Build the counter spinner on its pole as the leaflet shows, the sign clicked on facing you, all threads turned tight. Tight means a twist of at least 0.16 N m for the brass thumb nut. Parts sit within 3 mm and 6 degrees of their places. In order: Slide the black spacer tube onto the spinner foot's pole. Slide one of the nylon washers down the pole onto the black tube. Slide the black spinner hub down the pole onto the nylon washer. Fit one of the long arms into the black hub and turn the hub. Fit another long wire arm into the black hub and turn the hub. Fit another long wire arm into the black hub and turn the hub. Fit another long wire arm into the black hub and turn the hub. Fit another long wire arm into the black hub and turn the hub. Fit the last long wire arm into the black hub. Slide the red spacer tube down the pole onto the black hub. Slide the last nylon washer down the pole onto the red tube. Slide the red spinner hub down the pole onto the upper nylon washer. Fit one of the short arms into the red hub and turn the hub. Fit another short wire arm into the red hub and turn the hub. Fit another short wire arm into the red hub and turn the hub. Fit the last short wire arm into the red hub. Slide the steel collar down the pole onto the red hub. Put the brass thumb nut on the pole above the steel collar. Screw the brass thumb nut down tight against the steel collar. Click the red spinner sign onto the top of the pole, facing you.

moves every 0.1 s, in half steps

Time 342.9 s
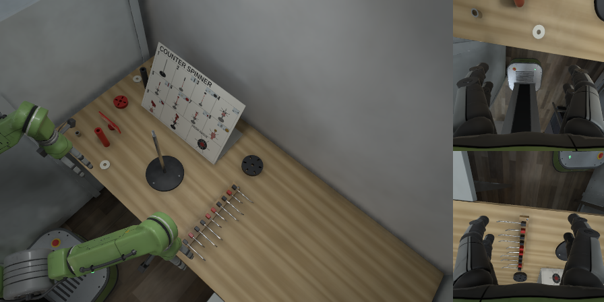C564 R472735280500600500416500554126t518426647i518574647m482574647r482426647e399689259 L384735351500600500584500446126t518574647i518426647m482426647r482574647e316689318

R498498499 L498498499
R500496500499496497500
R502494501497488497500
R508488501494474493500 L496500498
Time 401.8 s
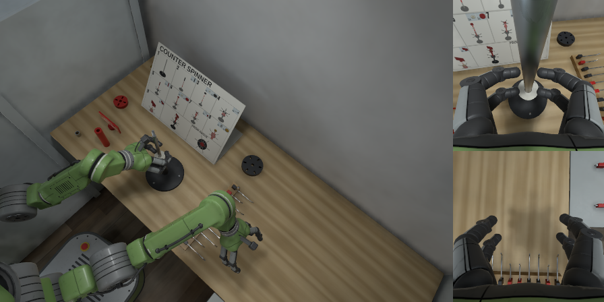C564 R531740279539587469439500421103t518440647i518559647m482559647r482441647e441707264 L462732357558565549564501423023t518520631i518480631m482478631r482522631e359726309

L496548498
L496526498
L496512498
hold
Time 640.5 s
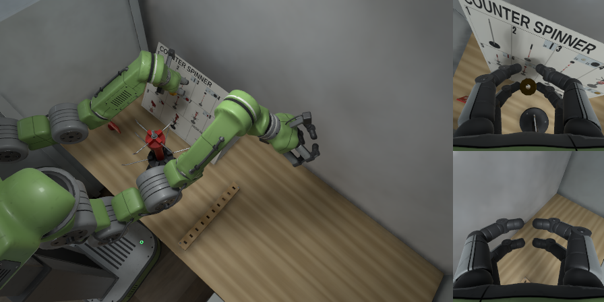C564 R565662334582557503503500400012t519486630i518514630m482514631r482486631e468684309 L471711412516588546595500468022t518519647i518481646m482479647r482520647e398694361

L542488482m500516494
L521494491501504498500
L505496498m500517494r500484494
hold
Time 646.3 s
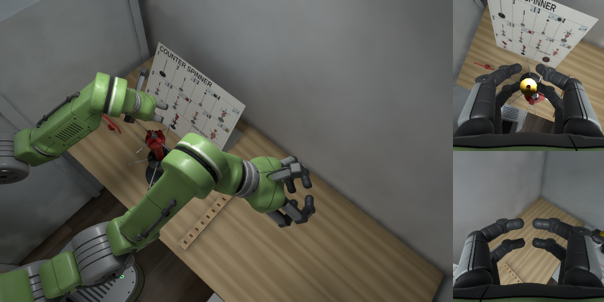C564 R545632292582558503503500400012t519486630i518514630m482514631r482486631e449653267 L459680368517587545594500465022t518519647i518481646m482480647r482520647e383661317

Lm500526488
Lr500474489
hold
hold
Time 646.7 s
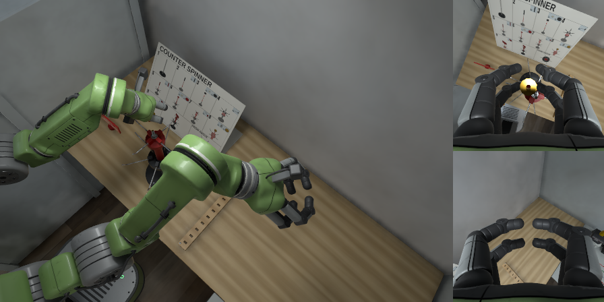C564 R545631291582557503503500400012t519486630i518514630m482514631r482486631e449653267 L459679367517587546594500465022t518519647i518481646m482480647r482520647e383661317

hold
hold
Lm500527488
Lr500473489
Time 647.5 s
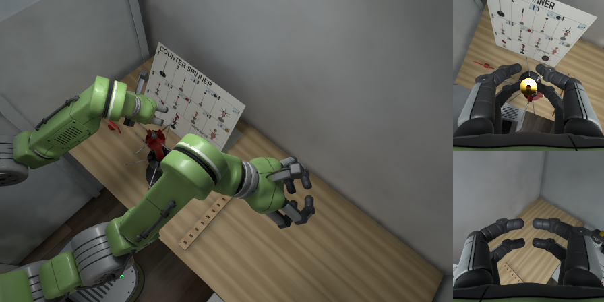C564 R545631291582558503503500400012t519486630i518514630m482514631r482486631e449653267 L459680365517587546594500465022t518519647i518481646m482480647r482520647e383661316

L504504465
L501508470
L499508480r500472488
L497510490
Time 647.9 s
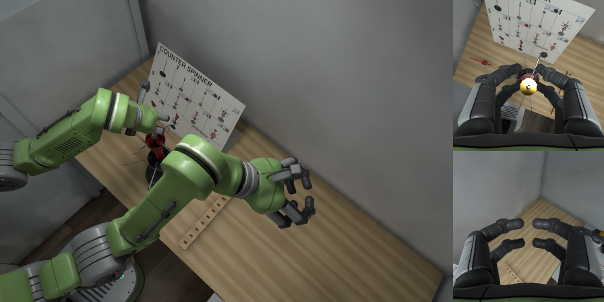C564 R545631291582558503503500400012t519486630i518514630m482514631r482486631e449653267 L460681359517587546594500465022t518519647i518481646m482480647r482520647e383662313

L497510497
L496510498m500528487
L496508498
L496506498
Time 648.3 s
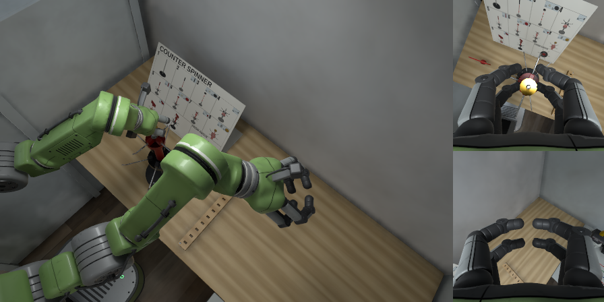C564 R545631292582558503503500400012t519486630i518514630m482514631r482486631e449653267 L460683359517587546594500465022t518519647i518481646m482480647r482520647e382664313

L496506498
hold
Lr500471487
hold
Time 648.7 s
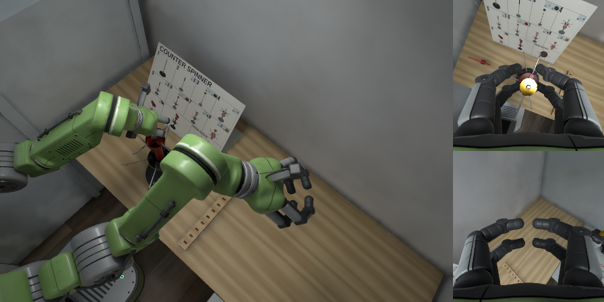C564 R545631291582557503503500400012t519486630i518514630m482514631r482486631e449653267 L460684359517587546594499465022t518519647i518481646m482480646r482520647e382664313

hold
hold
hold
L496504498
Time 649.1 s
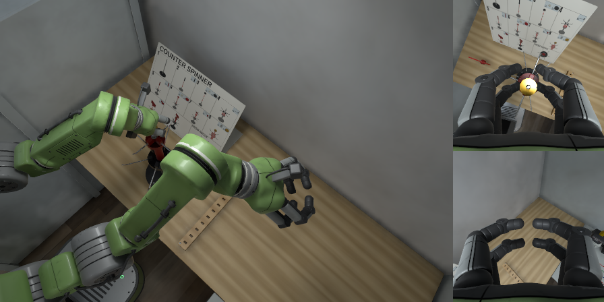C564 R545631291582557503503500400012t519486630i518514630m482514631r482486631e449653267 L460684359517587546594499465022t518519647i518481646m482480647r482520646e382664313

L496502498m500529487
L497502501r500471487
L497500501
hold
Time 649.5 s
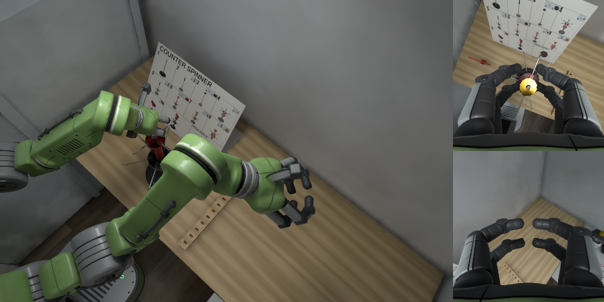C564 R545631291582558503503500400012t519486630i518514630m482514631r482486631e449653267 L460684359517587545594500465022t518519647i518481646m482480647r482520646e383663313

L494500500r500470487
hold
L494500500
L494500498
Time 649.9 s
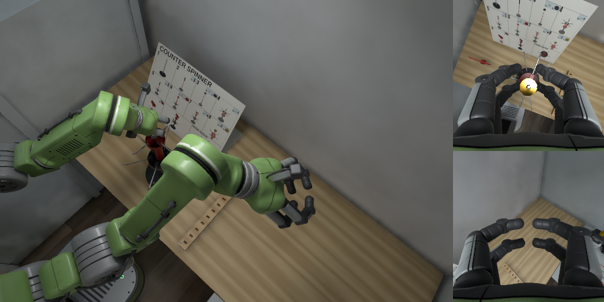C564 R545631291582558503503500400012t519486630i518514630m482514631r482486631e449653267 L460684359517587545594499465022t518519647i518481646m482480647r482520646e382664313

hold
L497502497
hold
L499500497m500530487
hold
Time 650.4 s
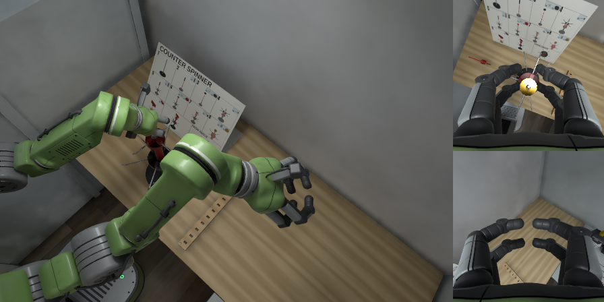C564 R545631292582557503503500400012t519486630i518514630m482514631r482486631e449653267 L460684359517587545594500465022t518519647i518481646m482480647r482520646e382664313

L501502498
L500502500m500530486r500470487
L497500501
L497496503500500500500
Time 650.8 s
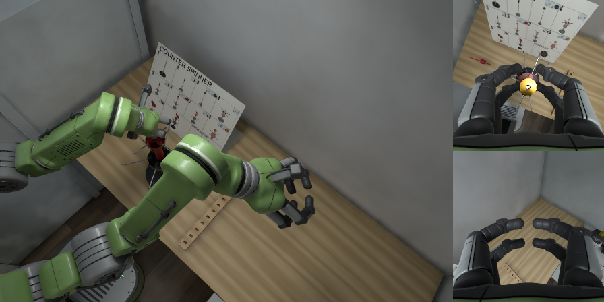C564 R545631291582558503503500400012t519486630i518514630m482514631r482486631e449653267 L461684359517588545594500465022t518519647i518481646m482480647r482519646e383664313

L495496502m500531486
L494498500
L494500500
L496502500m500531485r500469486
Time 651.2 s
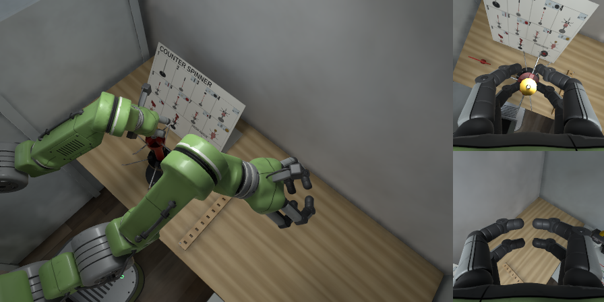C564 R545631291582558503503500400012t519486630i518514630m482514631r482486631e449653267 L460684359517588545594500465022t518519647i518481646m482480647r482520647e383664313

hold
hold
hold
hold
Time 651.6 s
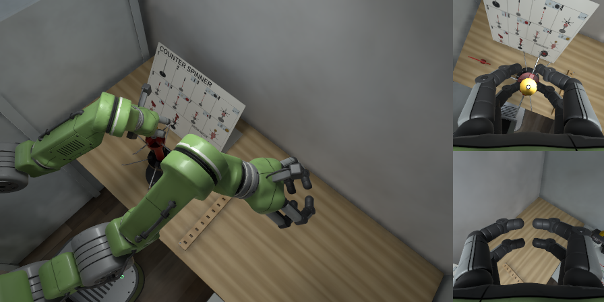C564 R545631291582558503503500400012t519486630i518514630m482514631r482486631e449653267 L460684359517588545594500465022t518519647i518481646m482480647r482520647e382664313

L496504500
L496512500
L496520500
L496522500m500531485
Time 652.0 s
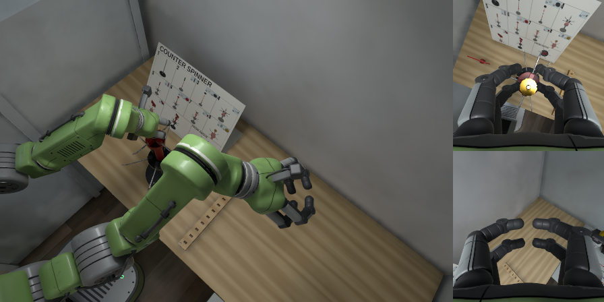C564 R545631291582558503503500400012t519486630i518514630m482514631r482486631e449653267 L460686359517588545594500465022t518519647i518481646m482480647r482520647e382665313

L496518500r500468486
L496510500
L496504500
Lr500468485
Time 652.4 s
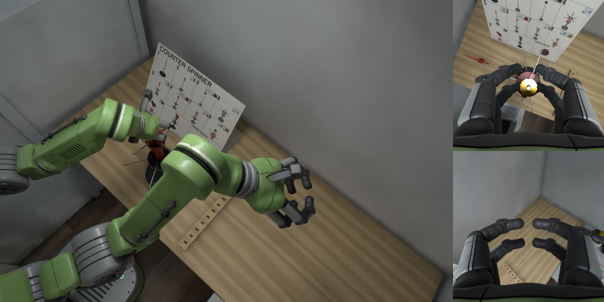C564 R545631291582558503503500400012t519486630i518514630m482514631r482486631e449653267 L460690359517588545594500465022t518519647i518481646m482481647r482520647e381667313

hold
hold
Lt500503500i500497500m500529486r500470486
L496498500500498500500t500508500i500492500m500523488r500476488
L496498500500496500500t500509500i500491500m500520488r500478488
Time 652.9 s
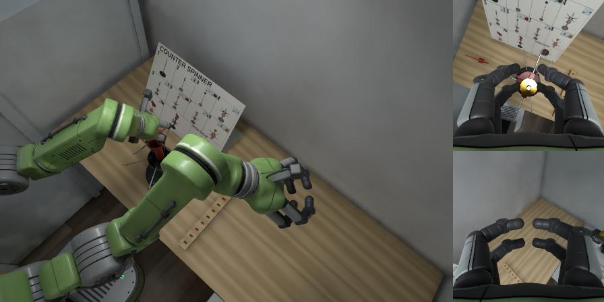C564 R545631291582558503503500400012t519486630i518514630m482514631r482486631e449653267 L460690359516588545594500466031t518524647i518477646m482481646r482520646e382667313

L496498500500494500500m500518489r500480489
L496498500m500517490r500481490
L496496500500496500500m500515492r500483492
L496494500498494499500m500514494r500484493
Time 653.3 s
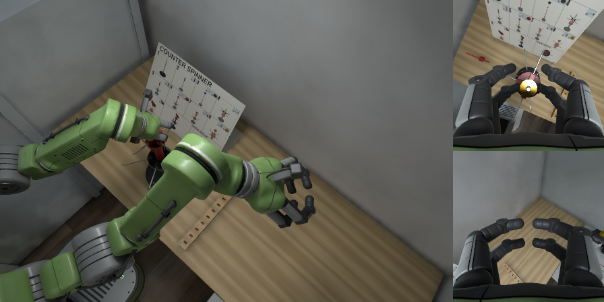C564 R545631292582558503503500400012t519486630i518514630m482514631r482486631e449653267 L460690359515588546595500470041t518528647i518472646m482480644r482520644e382667313

L494494500498494499500m500513495r500485494
L494494500500496500500m500511496r500487495
L496494498500496500500m500510497r500488496
L496498498499496502500m500509497r500490497
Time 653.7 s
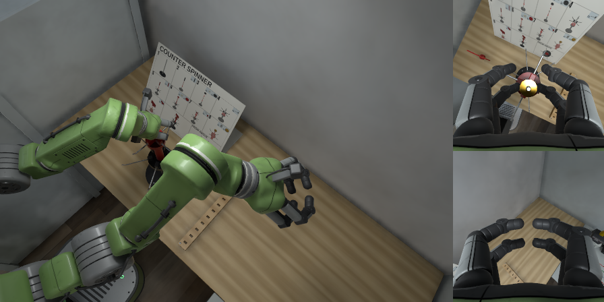C564 R545631291582558503503500400012t519486630i518514630m482514631r482486631e449653267 L460690359513588546596500473041t518528647i518472646m482479644r482520644e383666313

L496500498497494501500m500507498r500491498
L496500498498494499500m500506499r500493498
R496498498 L496500500500496500500m500505499r500494499
L496498500500496500500m500503500r500496499
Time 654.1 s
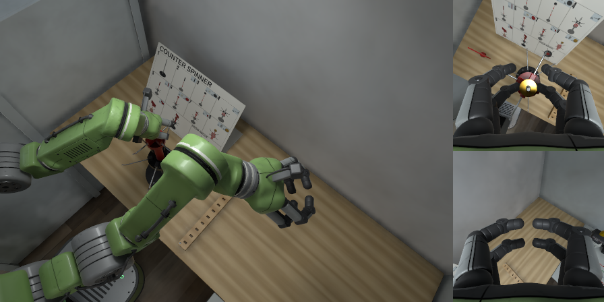C564 R545631291582558503503500400012t519486630i518514630m482514631r482486631e449653267 L460690359511588545597500477041t518528647i518472646m482479644r482521645e384665313

L494498498500494500500m500502500r500497500
L494498500498490499500m500501500r500498500
L494498500496480500500m500500501r500500501
L493498501491452501500m500499501r500501501
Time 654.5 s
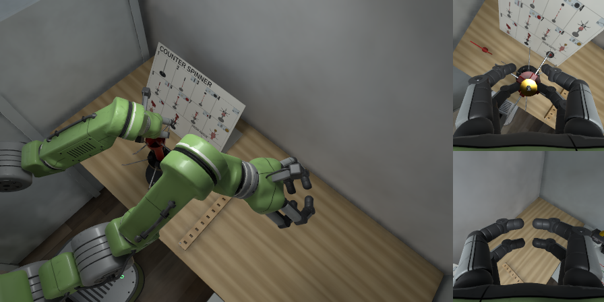C564 R545631291582557503503500400012t519486630i518514630m482514631r482486631e449653267 L459690359505590544599500489041t518528647i518472646m482478645r482522646e385663313

L491498501487424499500m500498501r500501501
L489500500484402496500m500496501r500502500
L487500499483390493500m500495501r500505501
L484498498483386489500
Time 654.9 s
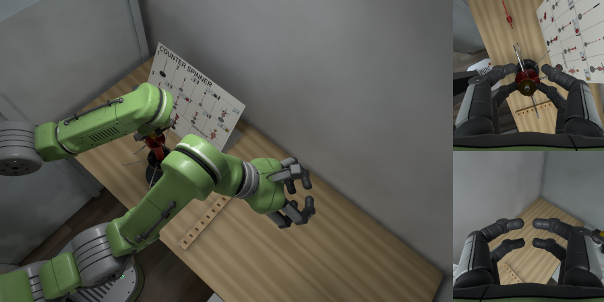C564 R545631291582557503503500400012t519486630i518514630m482514631r482486631e449653267 L457691359480594528581499559041t518528647i518472646m482474647r482525646e395649318

Re502502501 L483498493485386485500m500497500r500504500e519436542
L482498491488386482500e506456539
L484498487492386482500
L487500484498384480500r500501500
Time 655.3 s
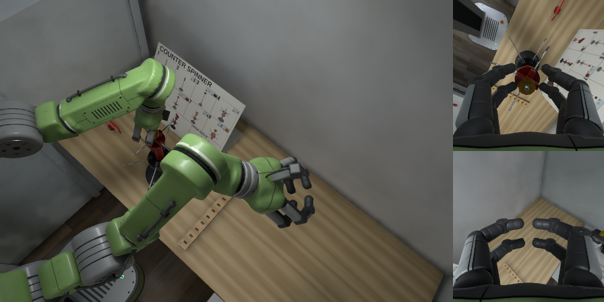C564 R545631292582557503503500400012t519486630i518514630m482514631r482486631e449654267 L455691356480598503510499599041t518528647i518472646m482472647r482528646e397641326

L492500484500384478500
L496502483504386480500
L499502482507386483500
L502500484510386487500
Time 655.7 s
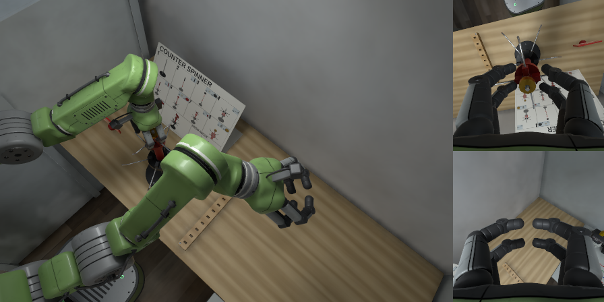C564 R545631291582558503503500400012t519486630i518514630m482514631r482486631e449653266 L456692353495600497432499573041t518528647i518472646m482472647r482528646e391652327

L506500485511386489500
L511500489507384494500
L513498495503384499500
L513498499500384500500
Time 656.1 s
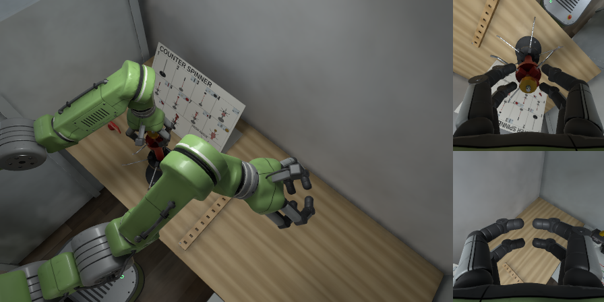C564 R545631291582557503503500400012t519486630i518514630m482514631r482486631e449653267 L460692351499600500400499497041t518528647i518472646m482472647r482528646e392657325

L512498503500386500500
L511498505501386498500
L508496507501392498500
L502496505501414498500
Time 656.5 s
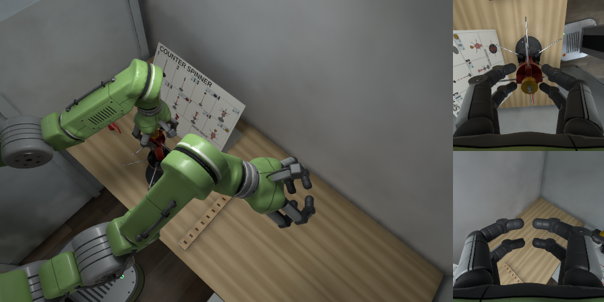C564 R545631291582558503503500400012t519486630i518514630m482514631r482486631e449654267 L463692353500600500432500426041t518528647i518472646m482472647r482528646e395656326

L498496506500442500500
L495498502500470500500
hold
L494498498
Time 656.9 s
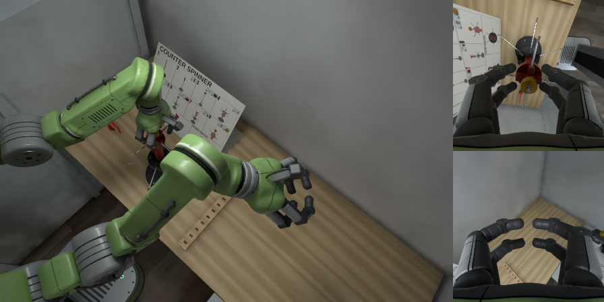C564 R545631291582557503503500400012t519486630i518514630m482514631r482486631e449653267 L463692353499600500448499414041t518528647i518472646m482472647r482528646e395655327

hold
Lt500497500i500502500m500503500r500498500
L493496497501504498500t500495500i500505500m500505500r500495500
L493496497501506498500t500495500m500505500
L493498495500510500500t500495500i500505500m500505500r500496500
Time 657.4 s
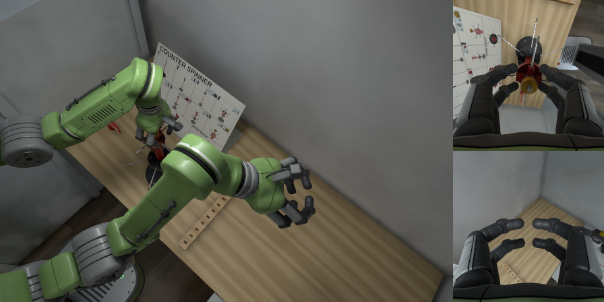C564 R545631291582558503503500400012t519486630i518514630m482514631r482486631e449653267 L463692353500600500446500416033t518524647i518475646m482475647r482525646e395656326

L491498494500514500500t500495500i500505500m500505500r500496500
L491498494500522500500i500505500m500505500r500496500
L490498494500532500500t500498499i500503499m500503499
L488498493500558500500t500492497i500511496m500512496r500488496
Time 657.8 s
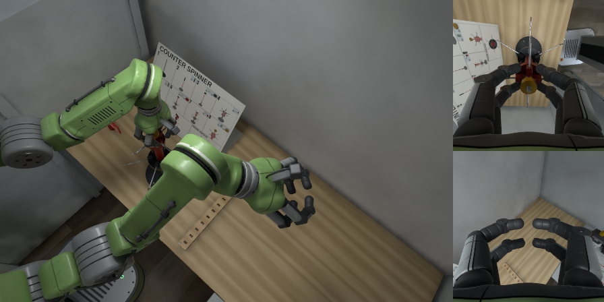C564 R545631291582558503503500400012t519486630i518514630m482514631r482486631e449653267 L463692352500600500433500426023t518519646i518480646m482479647r482522647e395657326

L482498491500586500500t500487495i500518493m500520492r500480492
L480498492500604500500r500480492
L477496493500614500500t500495498i500508497m500517494r500482494
L475496498500618500500t500510504i500487506m500500501r500498501
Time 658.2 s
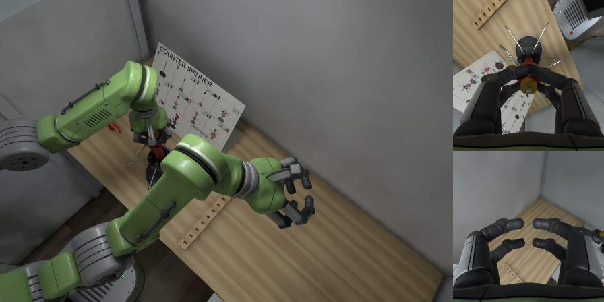C564 R545631291582558503503500400012t519486630i518514630m482514631r482486631e449653267 L461692351500600500403500477000t518508642i518495641m482481646r482521646e392657325

L476498501500618500500i500486506
L478498506500618500500r500497501
L479498509499616502500m500503500r500496500
L483498510502616501500m500504499
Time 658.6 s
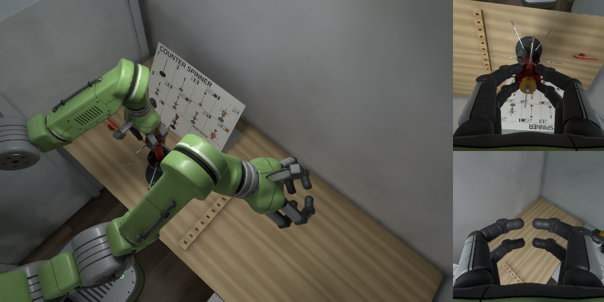C564 R545631291582558503503500400012t519486630i518514630m482514631r482486631e449653267 L456692352500600500426500567021t518518646i518482647m482478648r482521648e388655325

L486500514502618501500m500505499r500495499
L489500515500618500500
L493498517500616500500m500506498r500495498
L498498516500618500500r500495498
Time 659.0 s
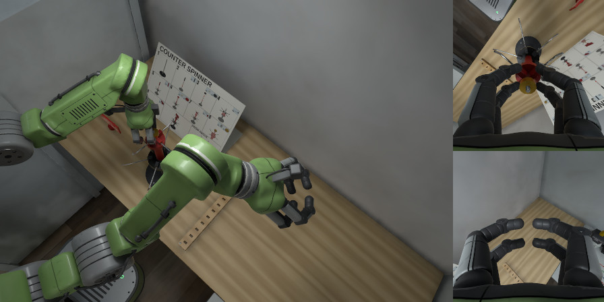C564 R545631291582558503503500400012t519486630i518514630m482514631r482486631e449653267 L455692356500600500503500600021t518518646i518481647m482478648r482521648e386651326

L500500515500618500500m500507498r500494498
L505498515500616500500m500507498
L506498511501616498500r500493498
L509498510501616498500m500508498e512478507
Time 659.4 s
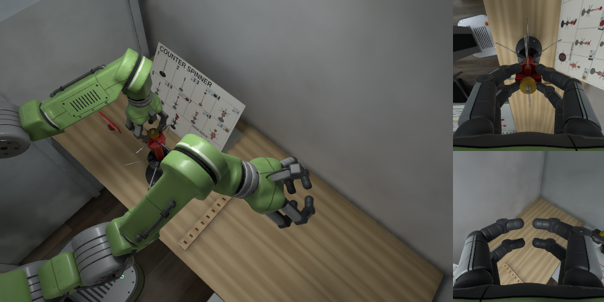C564 R545631291582557503503500400012t519486630i518514630m482514631r482486631e449653267 L456692359500600499578501562021t518518646i518481647m482479647r482521647e387645327

L512498507501616498500r500492497e515484506
L512498503501618498500m500508497e517488505
L513498499501618498500e514492502
L513498495501618498500m500509497r500491497e515492500
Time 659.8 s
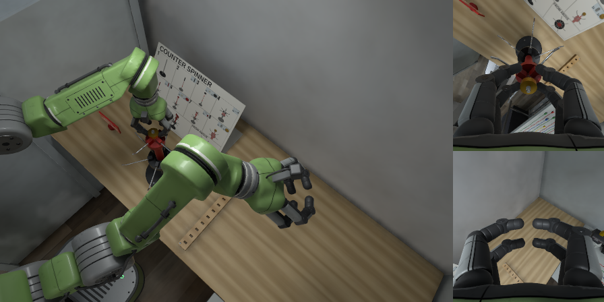C564 R545631291582557503503500400012t519486630i518514630m482514631r482486631e449654267 L460692360500600500598500482021t518518646i518481647m482479647r482521647e390642328

L512496492501618498500e513490499
Re502498501 L509496489501616498500r500490497e512498496
L506498485500610500500m500509497e509494495
Re500496500 L503498488500588500500m500510497r500489497e508500497
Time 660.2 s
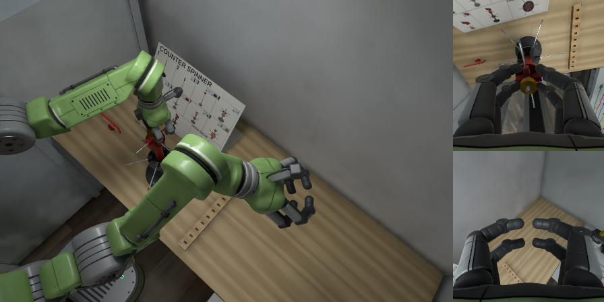C564 R545631291582558503503500400012t519486630i518514630m482514631r482486631e449653267 L463692358500600500552500414021t518518646i518481647m482479647r482521647e392641327

L499496491500560500500e503500497
L496498494501532498500r500489497e503500499
Lm500511497r500488497
hold
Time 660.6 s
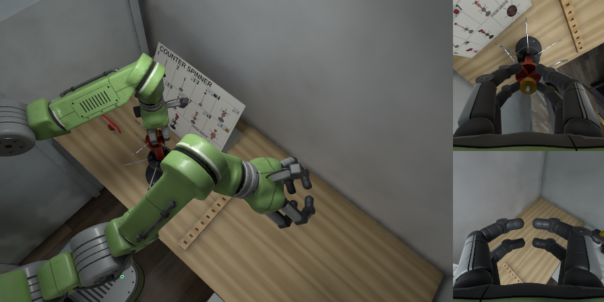C564 R545631291582558503503500400012t519486630i518514630m482514631r482486631e448653266 L464692356500600500525500403021t518518646i518481647m482479647r482521647e392641327

Lr500488496
L496498500r500487496
Lm500512497
L496498500500498500500t500506500i500494500m500506497r500493496
L496498500500496500500t500510500i500490500m500501498r500498497
L496498500500492500500m500499497r500499497
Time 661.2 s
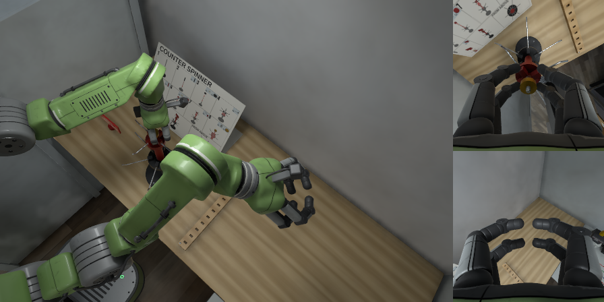C564 R545631291582558503503500400012t519486630i518514630m482514631r482486631e448653266 L464692357500600500527500404031t518523646i518477647m482479646r482522646e393641327

L496496500500488500500m500498498r500500498
L493496501500486500500m500497499r500501499
L493498501500484500500m500496500r500502500
L493500501500472500500m500495502r500503500
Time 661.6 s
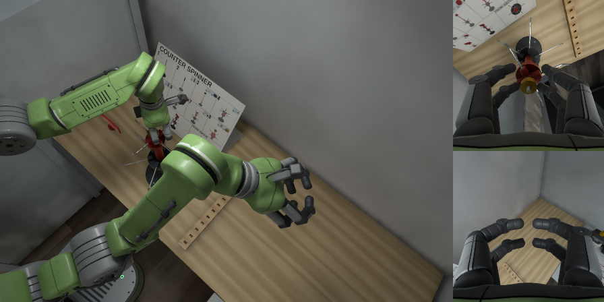C564 R545631291582558503503500400012t519486630i518514630m482514631r482486631e448653266 L463692357500600500535500406041t518528646i518472647m482477645r482523645e393641327

L491498505500450500500m500496502r500504501
L488498508500426500500r500504502
L485498509500406500500r500503502
L482500508500392500500m500499500r500502501
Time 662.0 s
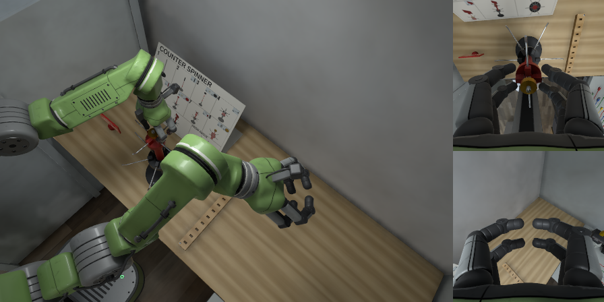C564 R545631291582558503503500400012t519486630i518514630m482514631r482486631e448653266 L462692359500600500571500429041t518528646i518471647m482472647r482527646e392644328

L480498507500388500500
L477498504500388500500
L477498499500388500500
L478500495500388500500
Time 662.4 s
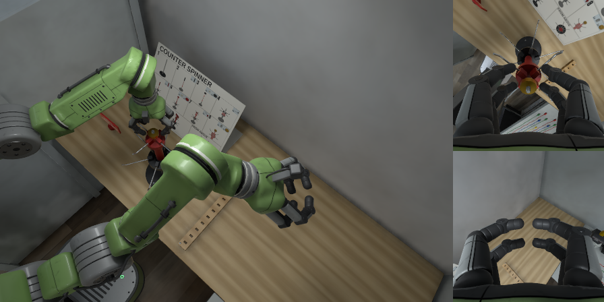C564 R545631291582558503503500400012t519486630i518514630m482514631r482486631e448653266 L459692360500600500599500514041t518528646i518471647m482471647r482528647e390651329

L481498492500388500500
L483498489499388502500
L484498487499388502500
L486500486499388502500
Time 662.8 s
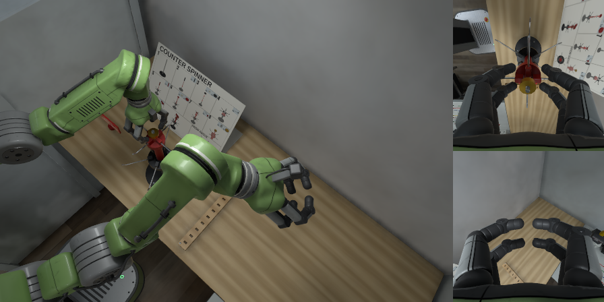C564 R545631291582558503503500400012t519486630i518514630m482514631r482486631e448653266 L456692358500600500565500576041t518528646i518471647m482471647r482528647e389656328

L490498483500388500500
L492498482500388500500
L495498481500388500500
L499500482499388502500
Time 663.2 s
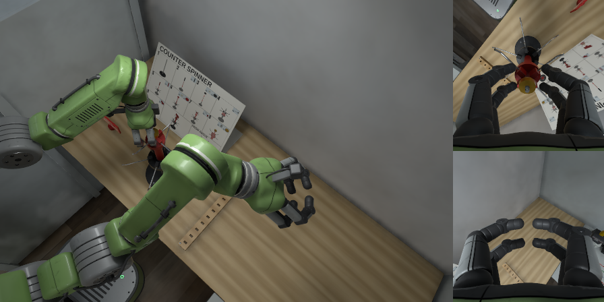C564 R545631291582558503503500400012t519486630i518514630m482514631r482486631e448653266 L455692355500600500488500599041t518528646i518471647m482471647r482528647e388658326

L504498484500388500500
L508496486500388500500
L509498489500388500500
L510498491498388499500
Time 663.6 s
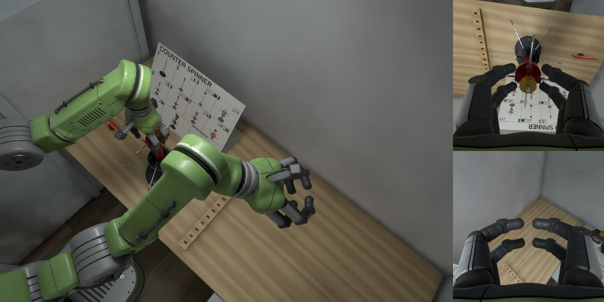C564 R545631291582558503503500400012t519486630i518514630m482514631r482486631e448653266 L457692352499600500414499550041t518528646i518471647m482471647r482528647e390657325

L511498494501388498500
L512496498501386498500
L511496500500388500500
L509496504500388500500
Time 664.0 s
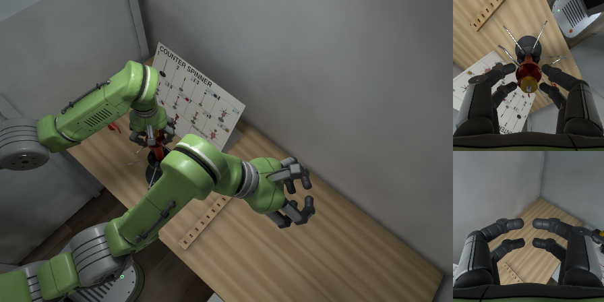C564 R545631291582557503503500400012t519486630i518514630m482514631r482486631e448653266 L461692352499600500404499471041t518528646i518471647m482471647r482528647e394657325

L508498507501390498500
L505498509501406498500
L501498507501432498500
L497496503501460498500
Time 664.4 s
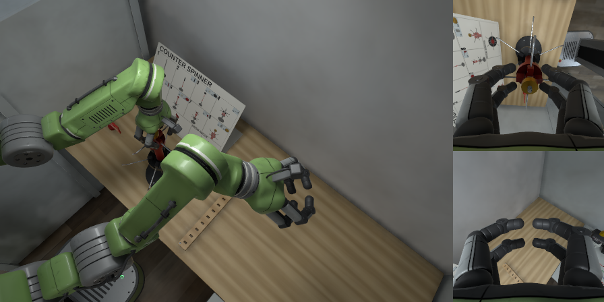C564 R545631291582558503503500400012t519486630i518514630m482514631r482486631e448653266 L463692353499600500444499417041t518528646i518471647m482471647r482528647e395656327

hold
hold
L494498498500500500500
hold
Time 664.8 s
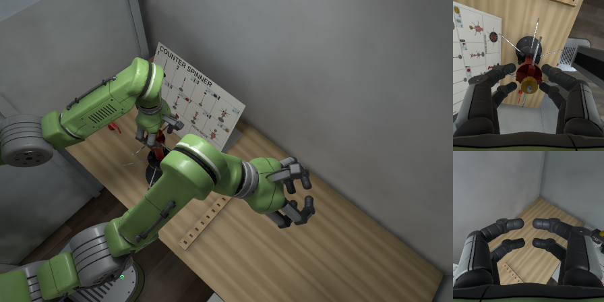C564 R545631291582557503503500400012t519486630i518514630m482514631r482486631e448653266 L463692354500600500450500413041t518528646i518471647m482471647r482528647e395656327

hold
hold
hold
hold
L491496496
